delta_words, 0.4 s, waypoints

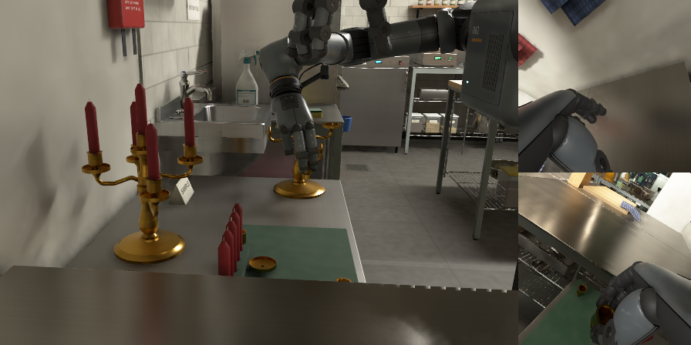R 96 253 891, 19 98 1, 1 0 -100, 21, tips 17 29 123, 25 66 124, 6 67 124, -14 43 56. L 94 19 539, 0 100 0, 86 0 51, 96, tips 17 13 122, 29 -106 123, 6 -107 125, -18 -107 121. Base. Camera 1280, 0 30 95, 100 -1 0

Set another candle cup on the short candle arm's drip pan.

R right 8 up 56 away 124 ccw 26 tipright 1 close 15t501512497i500495499m500493497r500499501 L right 0 B500500500
